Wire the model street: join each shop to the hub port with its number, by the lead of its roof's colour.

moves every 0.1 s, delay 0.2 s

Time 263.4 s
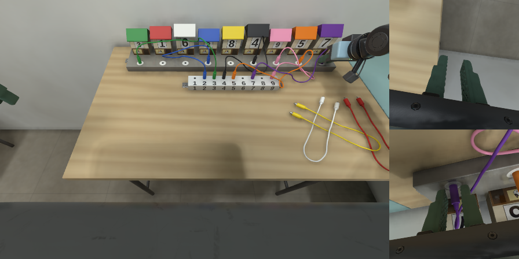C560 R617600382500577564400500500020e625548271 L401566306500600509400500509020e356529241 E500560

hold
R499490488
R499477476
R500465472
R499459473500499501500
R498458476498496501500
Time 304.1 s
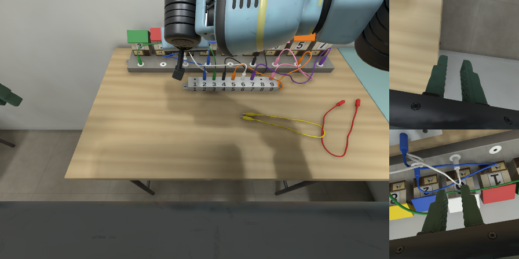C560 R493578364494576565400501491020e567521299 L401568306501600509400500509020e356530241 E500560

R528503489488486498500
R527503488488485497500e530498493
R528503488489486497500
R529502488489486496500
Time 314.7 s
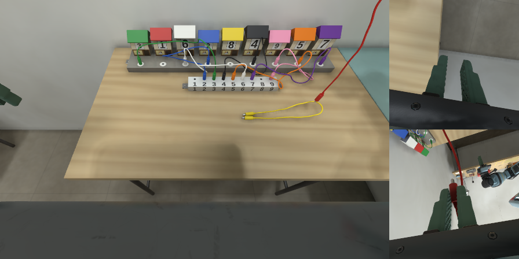C560 R590491335414550507492499400010e620508269 L401568306500600509400500509020e356529241 E500560

hold
hold
hold
hold
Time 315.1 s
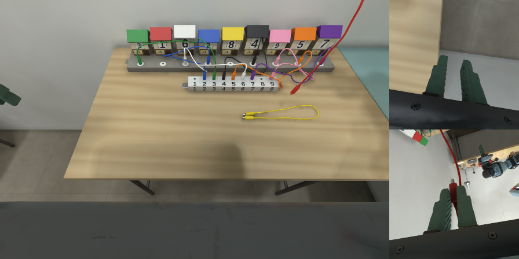C560 R590489334412548508491499400010e620507269 L401567306500600509400500509020e356529241 E500560

hold
R500500500500500501500
hold
R500500500500500500500
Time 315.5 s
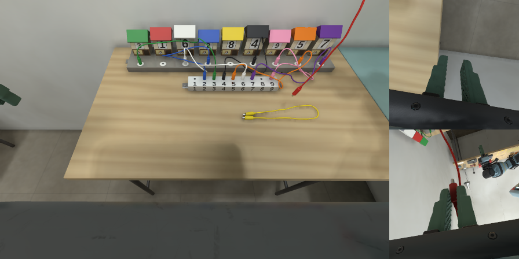C560 R590489335412548507491499400010e620508269 L401567306500600509400500509020e356529241 E500560

hold
hold
hold
hold
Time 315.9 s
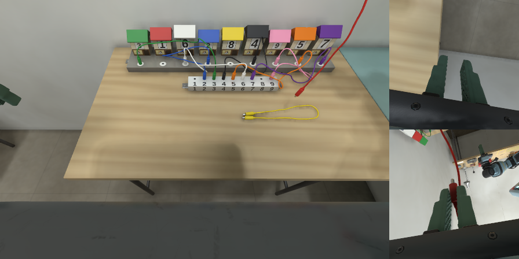C560 R589489334412547507491499400010e620508269 L401567306500600509400500509020e356529241 E500560

hold
hold
hold
hold
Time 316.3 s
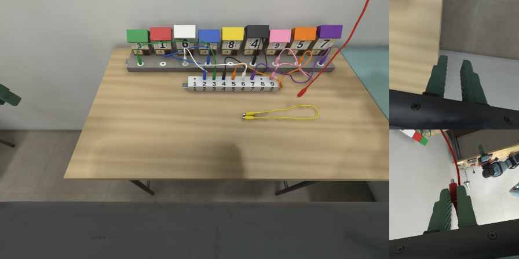C560 R589489334412547507491499400010e620508269 L401567306500600509400500509020e356529241 E500560

hold
hold
hold
hold
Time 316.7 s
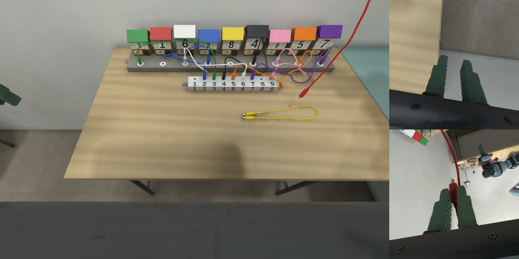C560 R589489334412547507491499400010e620508269 L401567306500600509400500509020e356529241 E500560

hold
hold
hold
hold
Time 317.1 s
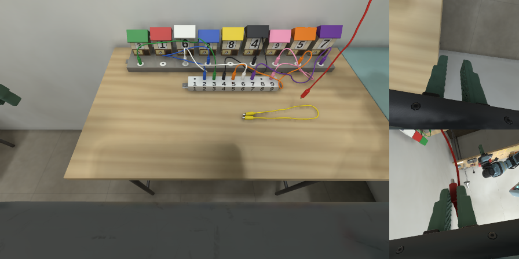C560 R589489334412547507491499400010e620508269 L401567306500600509400500509020e356529241 E500560

hold
hold
hold
hold
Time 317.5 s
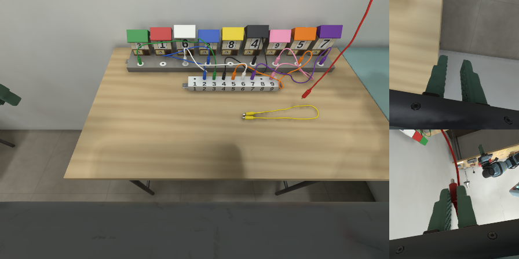C560 R589489334412547507491499400010e620508269 L401567306500600509400500509020e356529241 E500560

hold
hold
hold
hold
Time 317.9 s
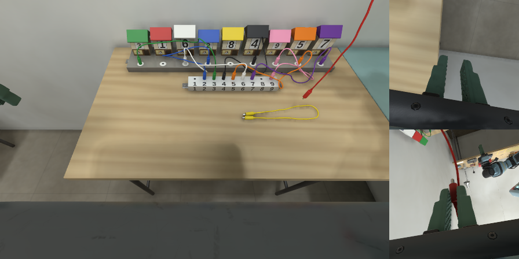C560 R589489334412547507491499400010e620508269 L401567306500600509400500509020e356529241 E500560

hold
R488501496
R475502491501500500500
R465502486
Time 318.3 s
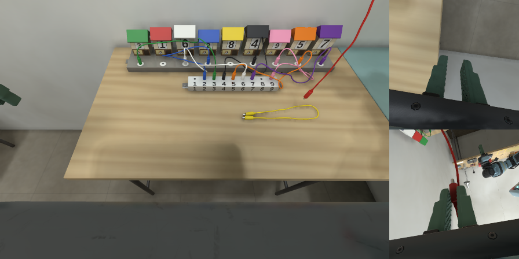C560 R589489334412547508491499400010e621509269 L401567306500600509400500509020e356529241 E500560

R457501483
R453502482
R453502481
R453502481
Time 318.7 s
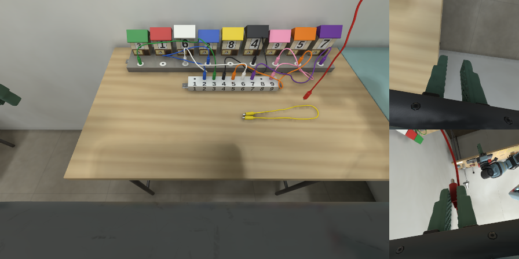C560 R572490328412548508491500400010e627514264 L401567306500600509400500509020e356529241 E500560

R452502481
R452503482
R452502482e498498502
R452502482e496494503
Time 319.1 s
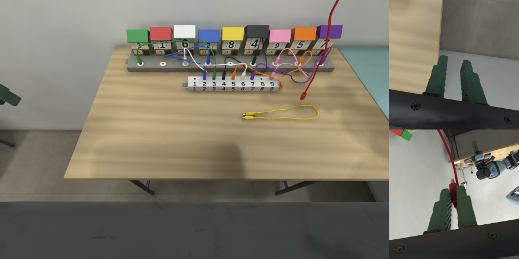C560 R552492320412547508491500400010e628515263 L401567306500600509400500509020e356529241 E500560

R453503481e493496508
R453503482500500501500e490500513
R454502483e488496513
R462502485
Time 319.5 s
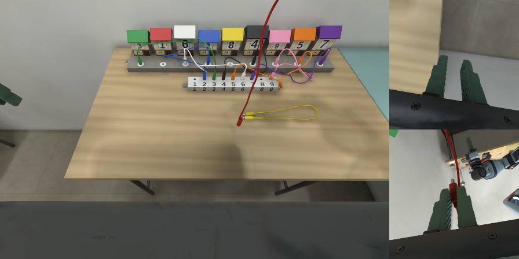C560 R531494311412547508491500400010e625514267 L401568306500600509400500509020e356529241 E500560

R471503489
R482511499500504499500
R491523509499508498500
R494535517499512497500
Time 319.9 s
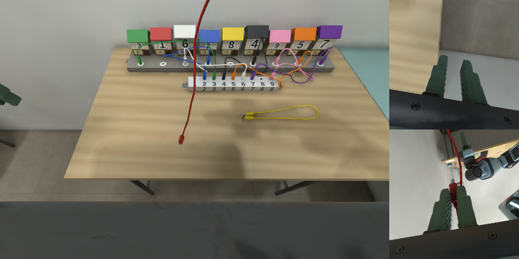C560 R516495306412547509490500400010e621512270 L401568306500600509400500509020e356529241 E500560

R493543521499515496500e504500496
R492546522499516496500e501496497
R493546521499517496500
R493547522498517495500
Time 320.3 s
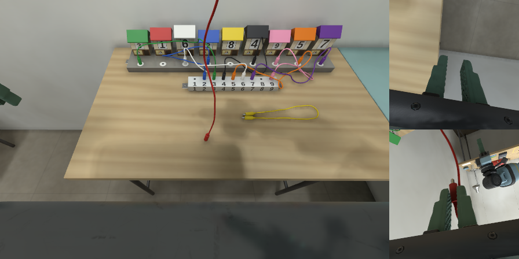C560 R512511313418551524471500404010e622512269 L401568306500600509400500509020e356529241 E500560

R493546522498517495500
R493546521498517496500
R493545521498517496500e484496514
R493543521498517496500e480499518
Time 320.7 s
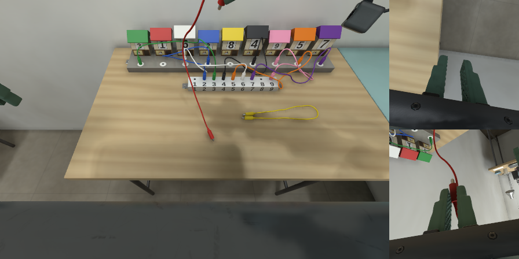C560 R509532323430557542448500414010e618511273 L401568306500600509400500509020e356529241 E500560

R493539521497517497500e478502520
R493537521497517497500
R494535521497517497500
R494531520497517497500
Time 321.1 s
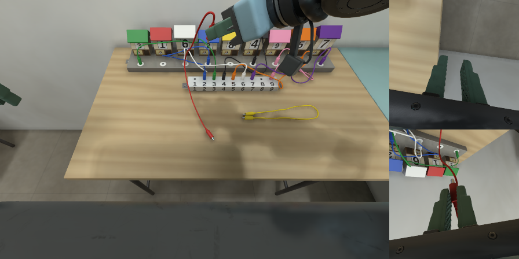C560 R505550332445562556429499430010e609512281 L401568306500600509400500509020e356529241 E500560

R494528520496517497500
R493526519496517498500e468506518
R493524519496517498500e468505516
R494522519496517498500e467507515
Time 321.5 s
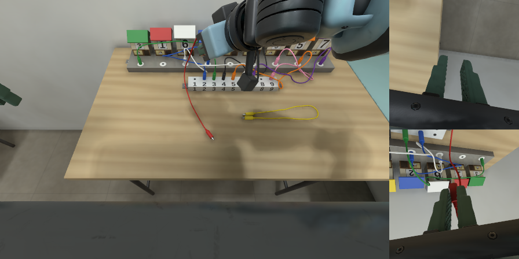C560 R502563341463568564413499450010e596516290 L401568306500600509400500509020e356529241 E500560

R494522519496517498500e468507513
R494524519496516499500
R493525519496516499500
R493529520496516499500
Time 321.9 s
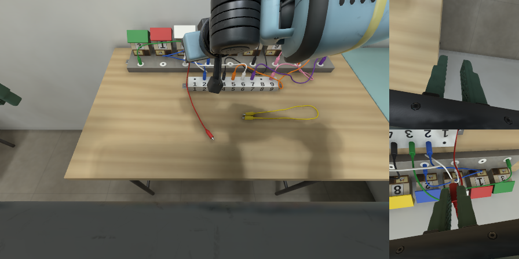C560 R499573350482572567403499474010e582519296 L401568306500600509400500509020e356529241 E500560

R494533520497515499500
R496532517498511500500e476517505
R498528512499505500500
R500516506
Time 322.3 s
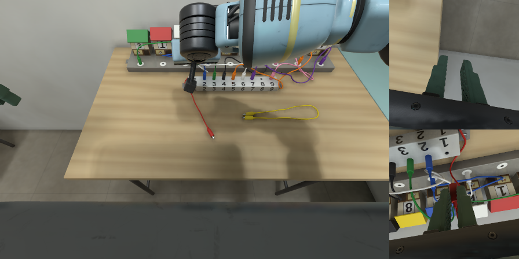C560 R497586358498576565400500497010e569527300 L401567306500600509400500509020e356529241 E500560

R500506501500500500500
hold
hold
R502503500
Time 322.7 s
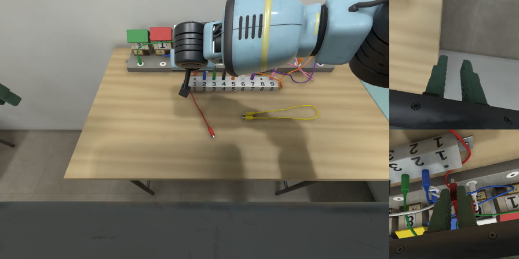C560 R496592361500577564400500500010e567530300 L401568306500600509400500509020e356529241 E500560

R504508500
R504511500
R502512500
R500511500
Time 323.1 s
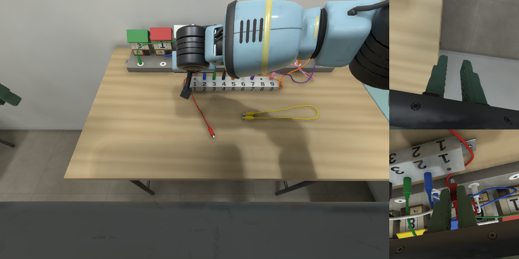C560 R497595361500577564400500500010e568532300 L401568306500600509400500509020e356529241 E500560

R499509500
R500507500
R499506500
R500505500
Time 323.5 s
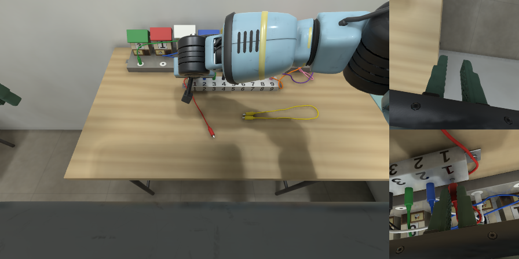C560 R498599361500576564400500500010e567534300 L401568306500600509400500509020e356529241 E500560

hold
hold
R500508500
R499513500
R499515500
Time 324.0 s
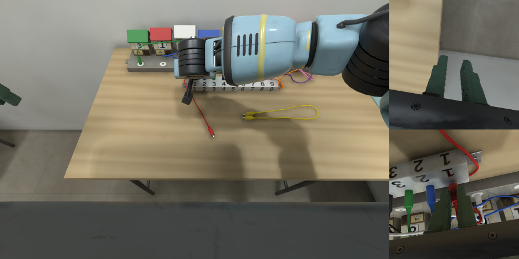C560 R498599361500576565400500500010e567535300 L401568306500600509400500509020e356529241 E500560

R500516499e498505500
R500517499
R500516499
R500512499
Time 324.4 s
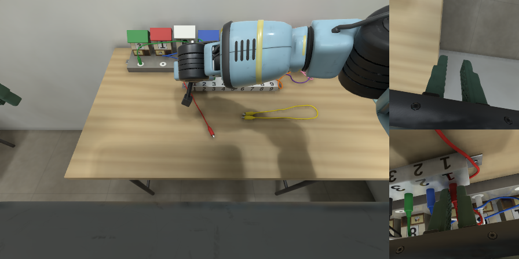C560 R498601362500575567400500500010e567536301 L401568306500600509400500509020e356529241 E500560

R500507499
R500502500
R500498500
R500497500
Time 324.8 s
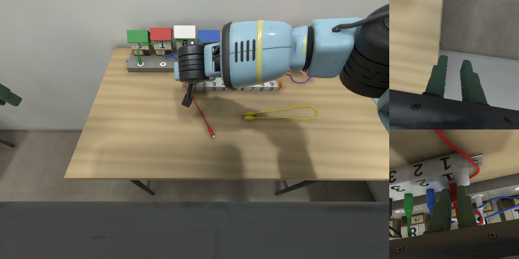C560 R498601361500575566400500500010e567535301 L401568306500600509400500509020e356529241 E500560

hold
hold
R500500500
hold
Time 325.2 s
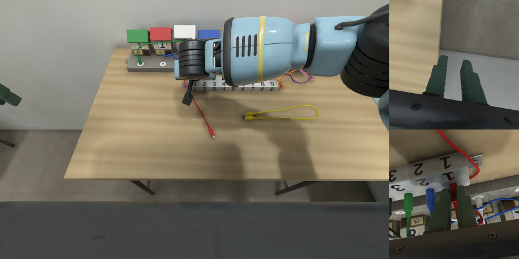C560 R498601361500577564400500500010e567535300 L401568306500600509400500509020e356529241 E500560

hold
hold
R500500499500500500510
hold
R500500500
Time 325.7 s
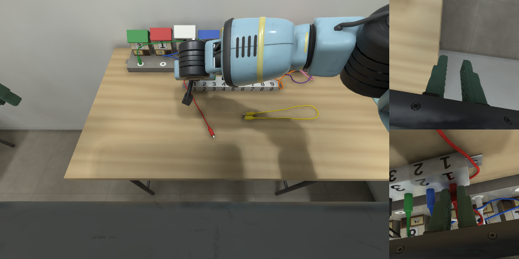C560 R498601361500577564400499500018e567535300 L401568306500600509400500509020e356529241 E500560

hold
hold
hold
R500489488 L515503503496498500500
R500477476500500499500 L532506507492496500500
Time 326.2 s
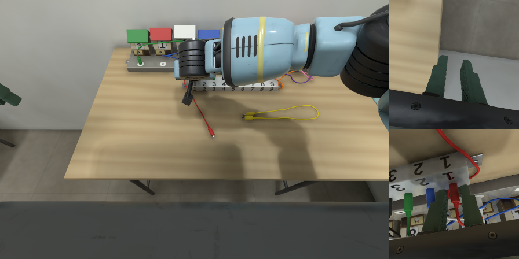C560 R498601361500577564400499500020e567535300 L401568306500600509400500509020e356529241 E500560

R500465473e509474497 L542508510489495501500
R501459474e510471496 L545509510488494501500
R508457475498500500500 L547509510488494500500
R519462475496500500500 L548508510488494500500e533493545
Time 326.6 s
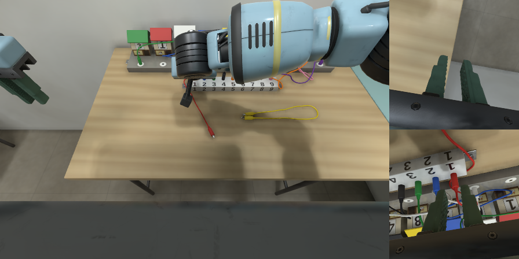C560 R498587350500576565400500500020e571526299 L418571310500600494400500502020e365525259 E500560

R533473478494500500500 L548507511489494500500e534495541
R544487479491499500500 L548508511489494499500e536499538
R549494479490499500500 L548509510488494498500e538501535
R550496479490499500500 L548509510488494499500
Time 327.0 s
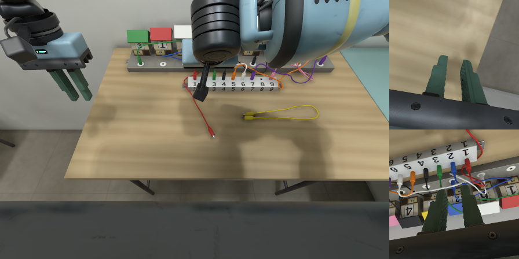C560 R511575340500581558400500499020e587518295 L439575315502597476400500492020e380524278 E500560

R550495480491499500500e549497475 L548507511488495498500
R551495479491499500500e546498472 L548507511489495498500
R550496479490499500500e544502470 L548508511489494498500
R550495479490499500500e540503468 L548508511489494498500
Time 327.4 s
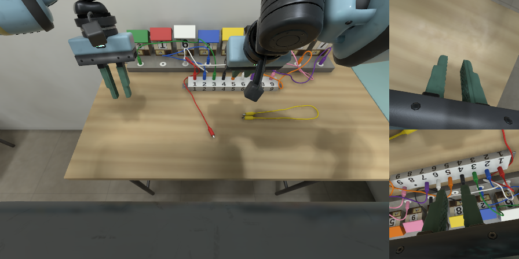C560 R533573331499589546400500497020e608517284 L460578319506591459401500484020e399526291 E500560

R550495479491499499500e538505466 L548508511489494497500
R550495480491499499500e536506464 L549507511489494497500
R549496479490499500500e531507464 L549507511488494497500
R548495480491499500500e528507463 L547507510489494496500
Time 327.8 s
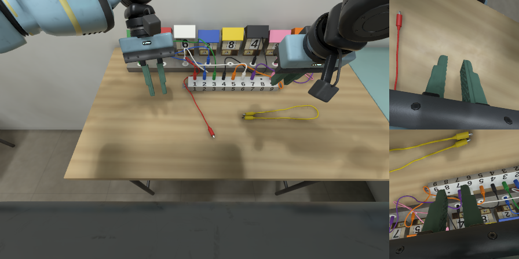C560 R555571322499594534400500495020e625519269 L481581324514582444403500475020e421532299 E500560

R542496483492499499500 L539509508491495497500
R534496485493499499500 L531511506492495497500
R531496487494499500500 L528512505493495497500
R537496485493499499500 L521517501494496497500
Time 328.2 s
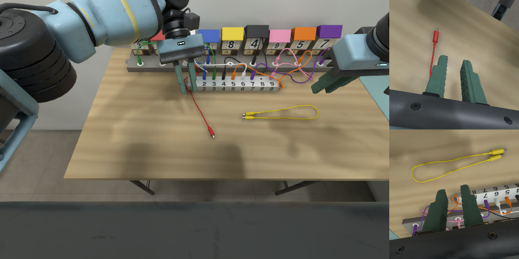C560 R573568314499597522400500493020e635522255 L499585327522571433405500468020e443540300 E500560

R545496481492499499500 L513522496494497498500
R542495482493499499500 L505517497496498499500
R535496485494500499500 L502507499
R521497491496500499500
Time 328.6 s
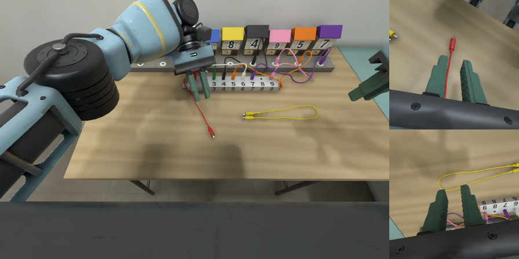C560 R591567307499599512400500491020e641527243 L505592327528564429407500464020e455547298 E500560

R508499497498500500500
hold
hold
L503503491500500500504
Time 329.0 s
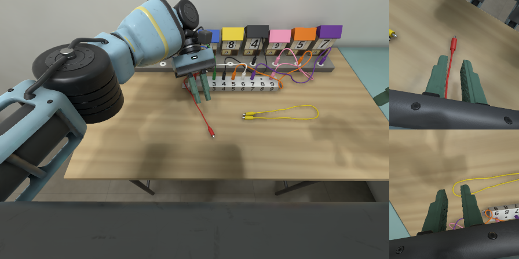C560 R596566305499600508400500491020e642528239 L506593327528564429407500464020e456548298 E500560

L507506481
R499500500 L509509475500499499500e466502505
L511510472
L510515475
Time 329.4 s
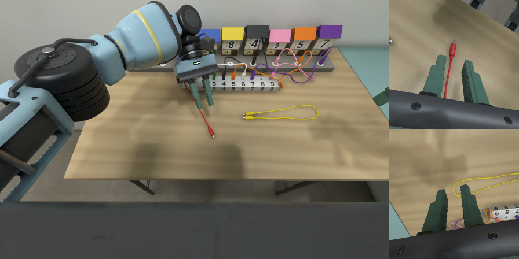C560 R596566305499600508400500491020e642528240 L509596318528565429407500463024e445549299 E500560

L508520481499499500500
L504522489
L502521495
L501517498
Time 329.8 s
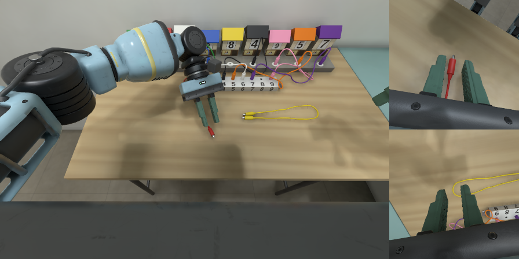C560 R596566305499600508400500491020e642528240 L512603312529564429407500462024e440553299 E500560

L501512499
L500506499
hold
hold
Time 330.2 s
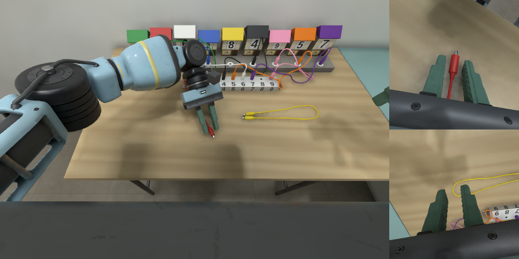C560 R596566305499600508400500491020e642528240 L512608311529564429407500462024e441556298 E500560

L500500500500500500476
hold
hold
hold
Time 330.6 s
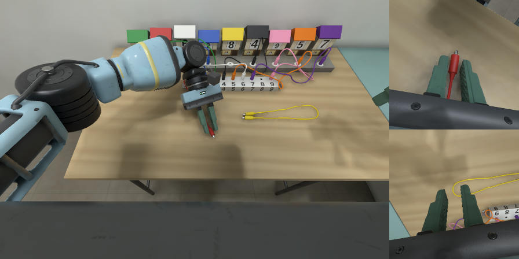C560 R596566305499600508400500491020e642528240 L512608311529564429407500462010e441556298 E500560

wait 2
L500486501e498489503
L499472503502500501500
L493466510507502502500
L487468517511503504500
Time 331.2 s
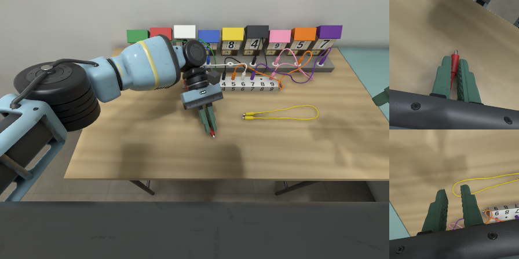C560 R596566305499600508400500491020e642528240 L512604311529564429407500462010e440552299 E500560

L484476523514504505500
L484486525515504506500
L483491526516504506500
L482492527517504506500e497478501
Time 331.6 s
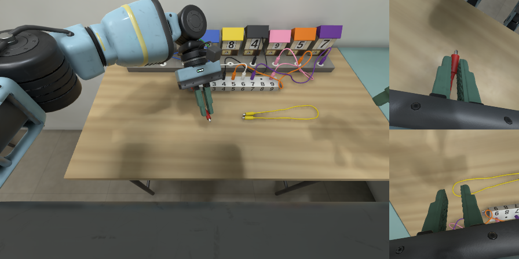C560 R596566305499600508400500491020e642528240 L506592319522577441406501467010e438541301 E500560

L482493527517505505500e496478500
L483492527517505505500e495480499
L483492527517504505500e494482499
L484492527516504504500e493484498
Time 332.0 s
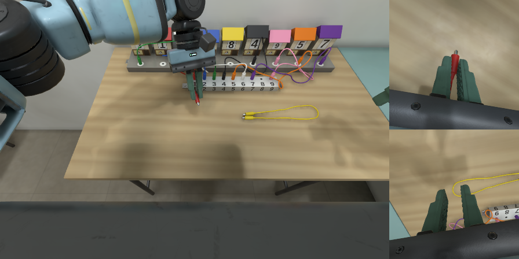C560 R596566305499600508400500491020e642528240 L499589331511591461404501473010e436531300 E500560

L484494528517504504500e492485498
L483495528517504504500
L483496527517504503500
L484496527517504503500
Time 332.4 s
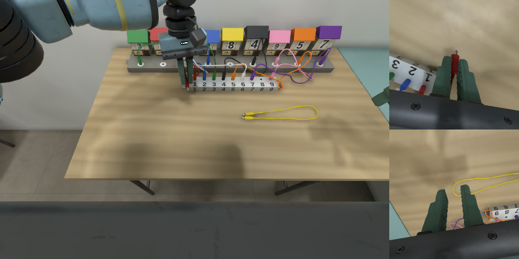C560 R596566305499600508400500491020e642528240 L492586343503599485402500479010e432525300 E500560

L484497527517504503500
L484497528517505503500
L484498528517505502500e487492497
L484498527518504502500
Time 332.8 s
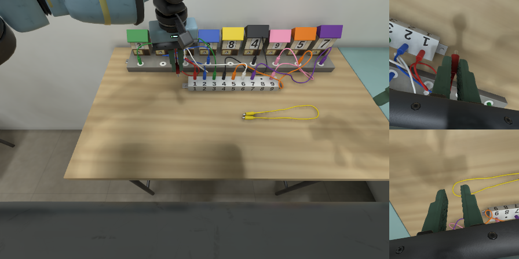C560 R596566305499600508400500491020e642528240 L484584355499599510401500485010e427522299 E500560

L484496527518504502500
L485497527517504501500
L485496528517504501500
L485498527517504501500
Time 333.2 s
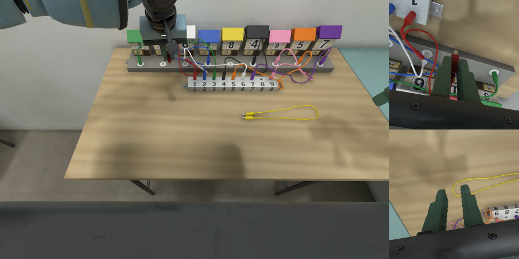C560 R596566305499600508400500491020e642528240 L478583367497593536400500492010e420520297 E500560

L486505527517504501500e488503497
Re500498499 L486515525516504500500e491508500
L491524517511503500500
L497527508
